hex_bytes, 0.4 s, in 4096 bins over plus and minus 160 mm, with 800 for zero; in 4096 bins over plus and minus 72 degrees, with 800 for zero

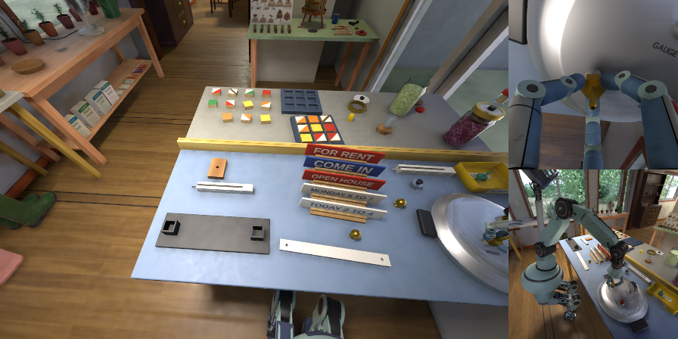R 666 520 141, 0 100 0, 91 0 -42, 21, tips 0 -18 145, 16 9 145, -16 9 145. Base. Head 15 54. Camera 604, 0 81 59, 100 0 0

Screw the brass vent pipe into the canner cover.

8017FF804806802D4EF53800800800800800800800800800800800800800800
